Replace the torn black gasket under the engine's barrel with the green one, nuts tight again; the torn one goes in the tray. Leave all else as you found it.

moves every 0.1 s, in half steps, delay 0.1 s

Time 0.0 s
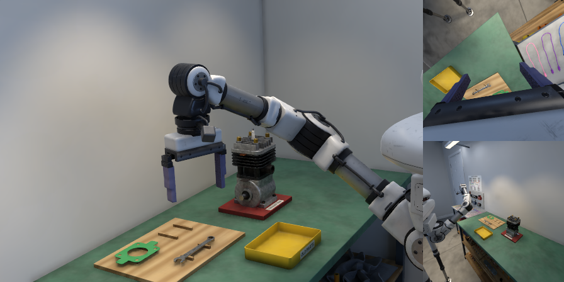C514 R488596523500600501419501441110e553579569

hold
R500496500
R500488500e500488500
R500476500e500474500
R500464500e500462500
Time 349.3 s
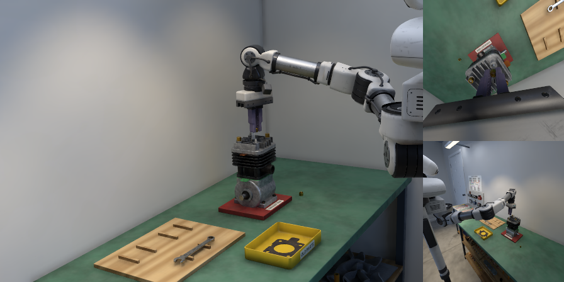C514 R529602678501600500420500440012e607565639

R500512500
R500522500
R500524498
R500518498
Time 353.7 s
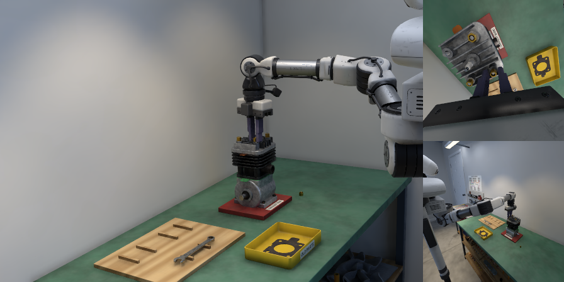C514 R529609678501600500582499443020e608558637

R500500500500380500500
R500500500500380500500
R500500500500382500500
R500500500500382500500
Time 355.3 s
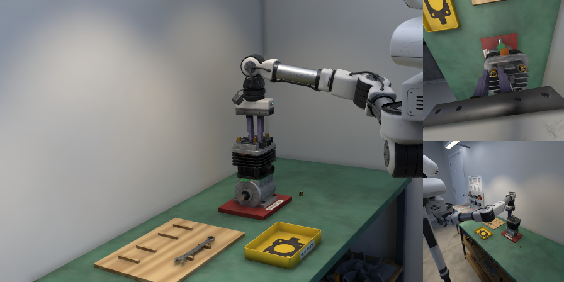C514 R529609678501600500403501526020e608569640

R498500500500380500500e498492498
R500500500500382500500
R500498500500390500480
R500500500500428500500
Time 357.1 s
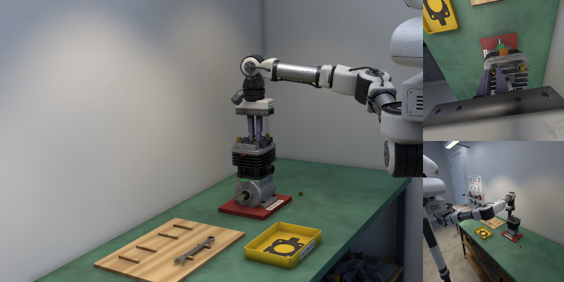C514 R529609678501600500425501566012e608565639

R500500500500620500500
R500500500500618500500
R502500500500618500500
R502500500500620500500
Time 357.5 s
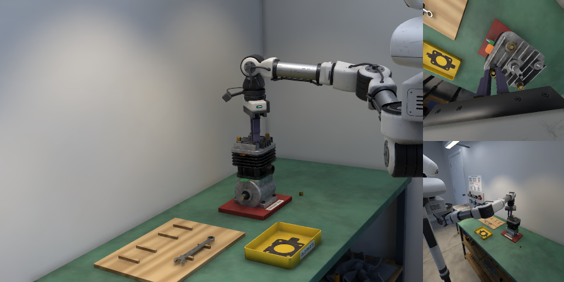C514 R529609678500600500502500600012e609561638

R500500500500620498500
R500500500500620500500
R500500500500620500500
R502500500500620500500
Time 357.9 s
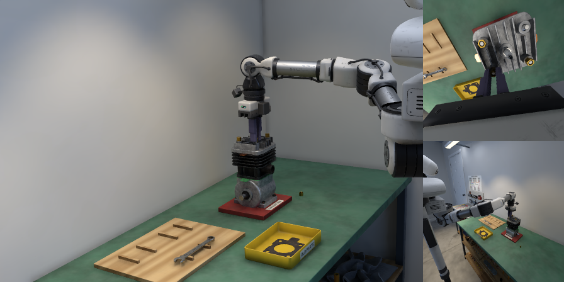C514 R529609678501600500578499563012e608558637

R500500500500620500500
R500500500498618500500e500502500
R500500500498618500500
R500500500500620500500e498496498
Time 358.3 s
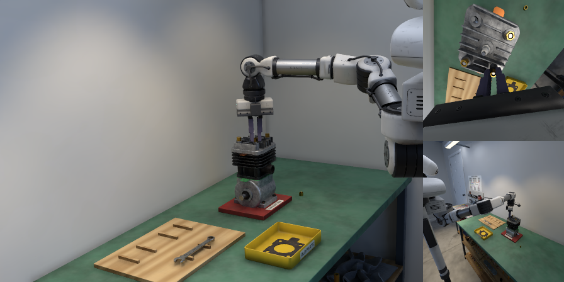C514 R529609678500600500598500481012e608556636

R500500500500620500500e500506502
R500500500500620500500
R500500500500620500500
R500500500500612500510
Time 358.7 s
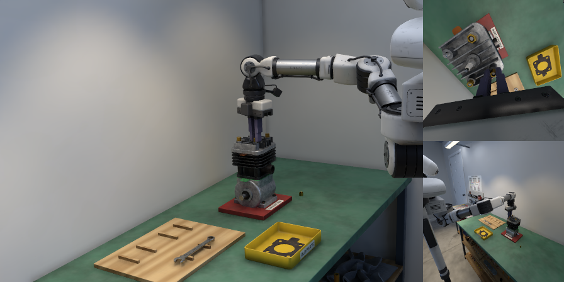C514 R529609678501600500548500412012e608555635

R500500500500570500508
R500500500500526500500
hold
R500500500500492500500
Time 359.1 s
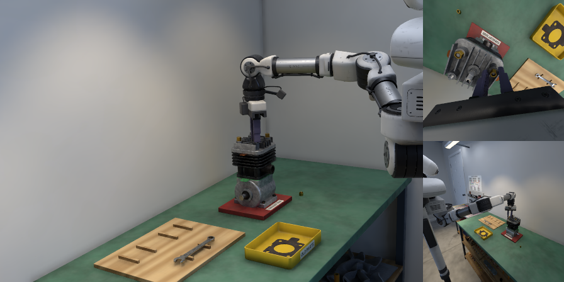C514 R529609678501600500519500402020e608553635

R500500500500452500500
R500500500500408500500
R500500500500386500500
R500500500500380500500
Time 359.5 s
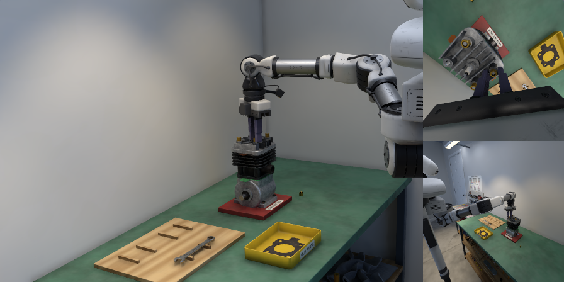C514 R529609678500600500567500426020e608556636

R500500500500380500500
R500502500500380500500
R500500500500380500500
R500500500500380500500
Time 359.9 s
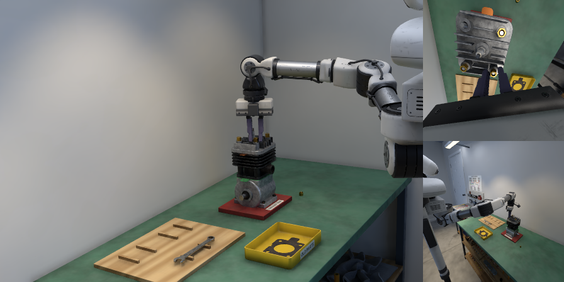C514 R529609678501600500600499505020e608560637

R500500500500382500500
R500500500500382500500
R500500500500380500500
R500500500500380500500
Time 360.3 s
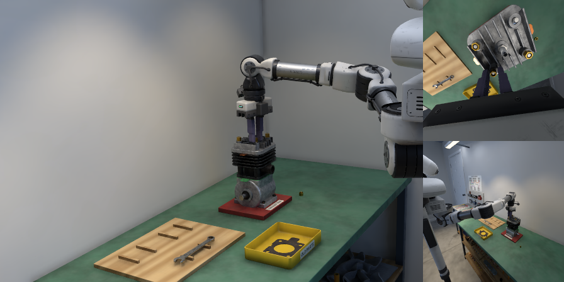C514 R529609678501600500561500579020e608563638

R500500500500380500500
R500500500500380502500
R500500500500380502500
R502500500500382500500
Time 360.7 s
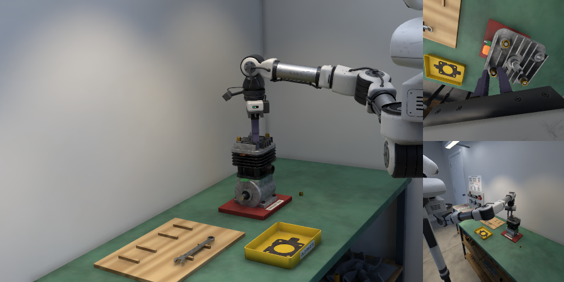C514 R529609678500600500478500598020e608567639

R500500500500382500500
R500500500502380500500
R500500500500380500500
R500500500500380500500
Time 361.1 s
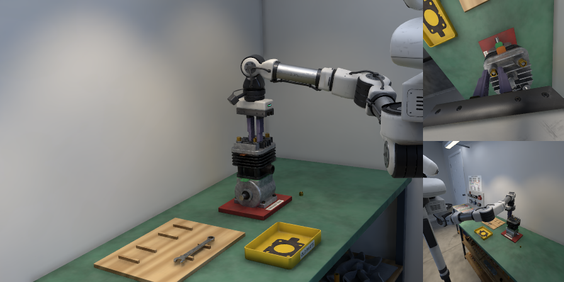C514 R529609678501600500411501546020e608569640

R500500500500380500500
R500500500500380500500
R500500500500380500500e500488498
R500500500500390500480
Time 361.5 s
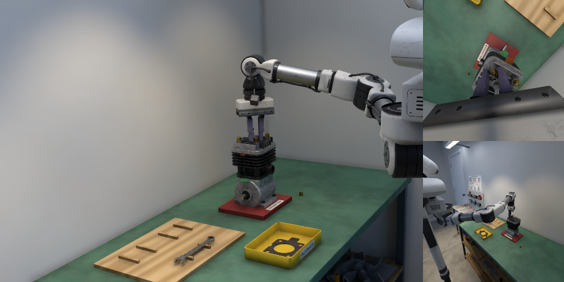C514 R529609678501600500408501462020e608569640

R500500500500430500500
R500502500500472500500
hold
hold
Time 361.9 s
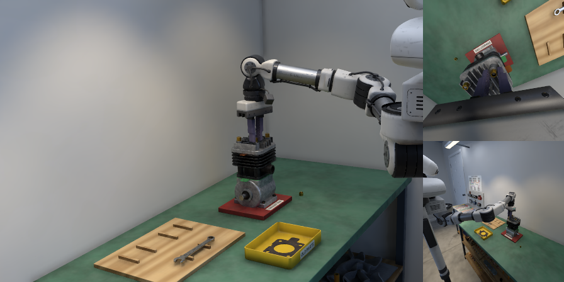C514 R529610678501600500424500434012e608569640

hold
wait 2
R500498500500550500500
R500498500500598500500
R500500500500618500500
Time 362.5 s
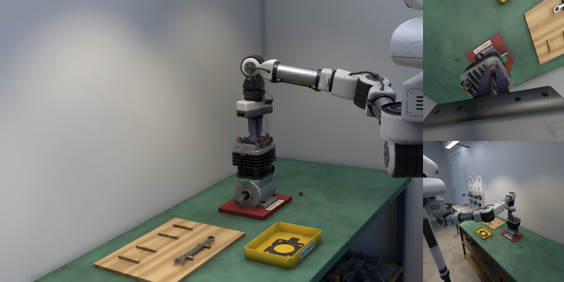C514 R529610678501600500411500455012e608568640

R500500500500618500500
R500500500500618500500
R500500500500620500500
R500500500500620500500
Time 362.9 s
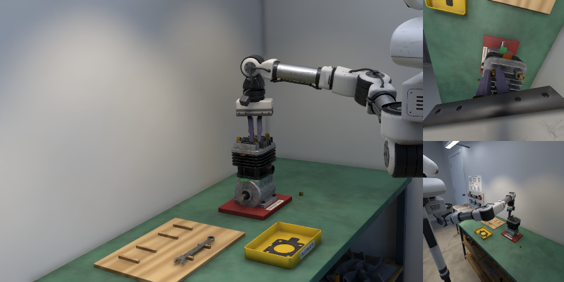C514 R529610678501600500407500538012e608566639

R502500500500620500500
R502500500500620500500
R502500500500620500500
R502500500500620500500
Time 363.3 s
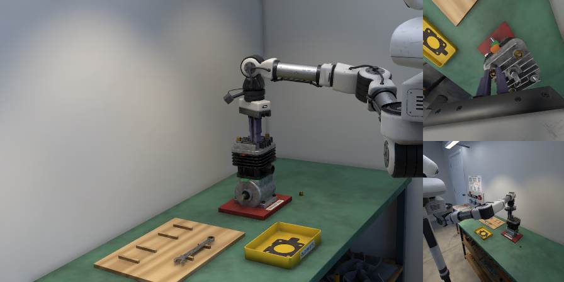C514 R529610678501600500470500595012e609562638

R502500500498618500500
R502500500498618500500
R502500500500620500500
R502500500500620498500
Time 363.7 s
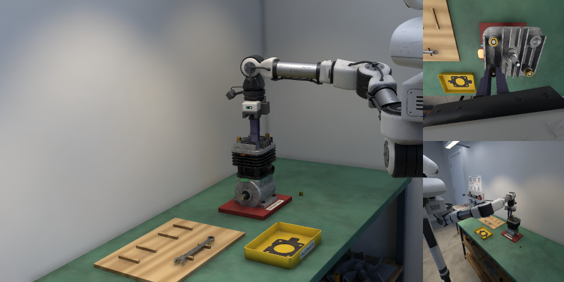C514 R529610678500600500553500585012e609559637

R502500500500620498500
R502500500500620500500
R502500500500620500500e500498500
R500500500500620500500
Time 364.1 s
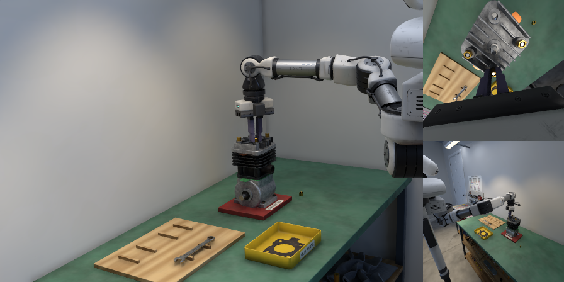C514 R529610678500600500599500513012e608556636

R500500498500620500500e500504502
R500500500500618500500e500506502
R500500500498618500500
R500500500498620500500
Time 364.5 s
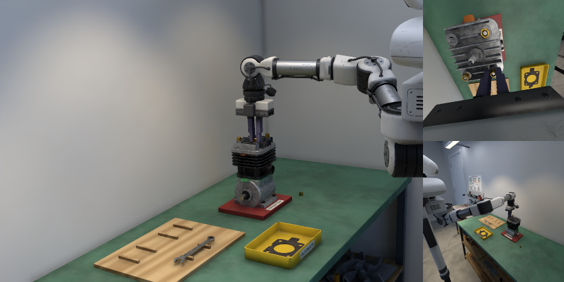C514 R529610678501600501574500433012e608556636

R500500500500612500510
R500500500500572500508
hold
hold
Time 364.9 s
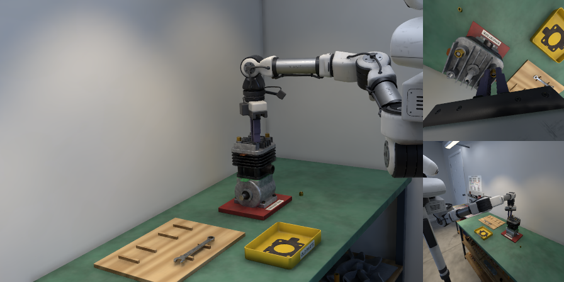C514 R529610678501600500518500402012e608553635

hold
hold
R500500500500492500500
R500500500500452500500
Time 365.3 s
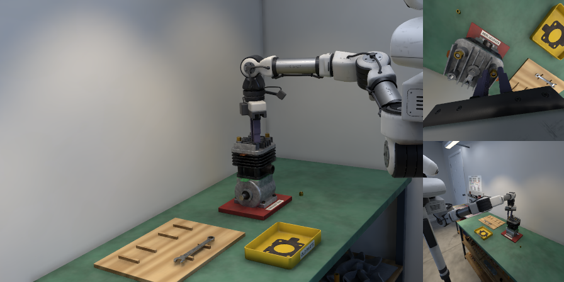C514 R529610678501600500520500402020e608553635

R500500500500408500500
R500500500500386500500
R500500500500382500500
R500500500500380500500
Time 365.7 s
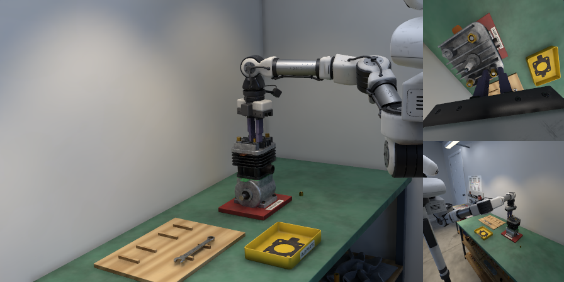C514 R529610678501600500582499442020e608557636

R500500500500380500500
R500500500500380500500
R500500500500380500500
R500500500500380500500
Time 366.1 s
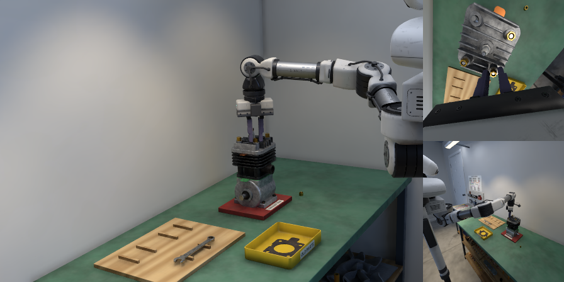C514 R529610678501600500597499526020e608561638

R500500500500380500500
R500500500500380500500
R500500500500382502500
R500500500500382500500
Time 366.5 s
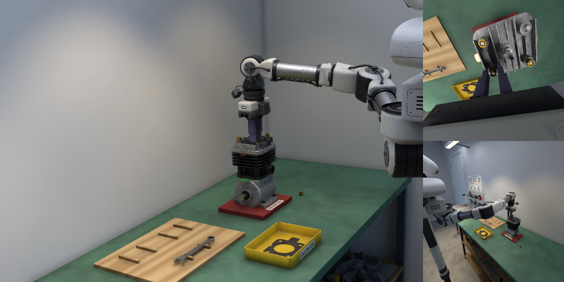C514 R529610678501600500542500591020e608564639

R500500500500380500500
R500500500500380500500
R500500500500380500500
R500500500500380500500
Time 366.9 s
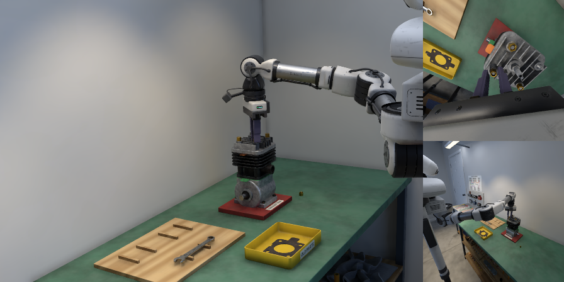C514 R529610678501600500458500591020e608567639

R500500500500380500500
R500500500500382500500
R500500500500382500500
R500500500500380500500
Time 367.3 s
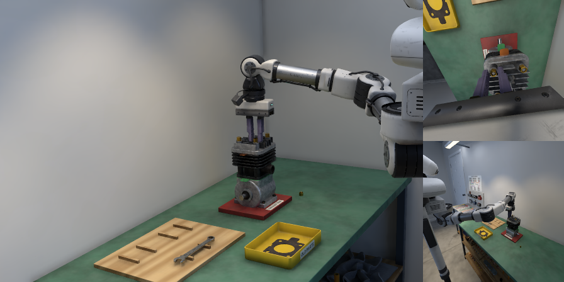C514 R529610678501600500404501526020e608569640

R500500500500380500500
R500500500500380500500
R500500500500388500480
R500500500500428500500
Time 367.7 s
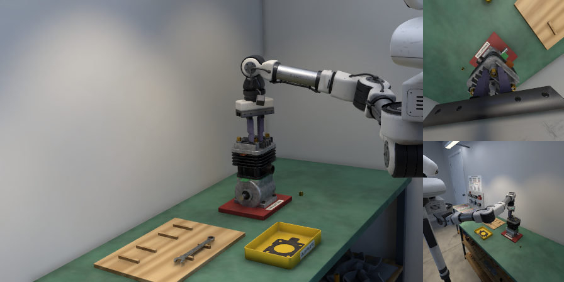C514 R529610678501600500417501444020e608571640

hold
hold
hold
hold
R500500500500548500500e502476496
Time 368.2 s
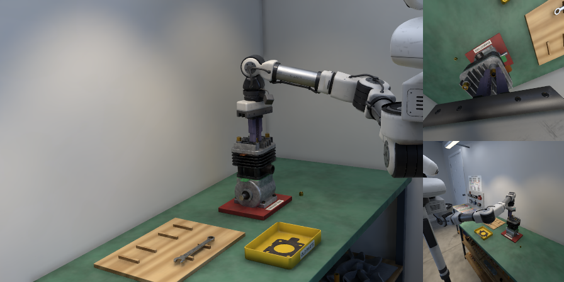C514 R529610678500600500424500435012e608571640

R500500500500596500500
R500500500500618500500
R500500500500620500500
R500500500500620500500
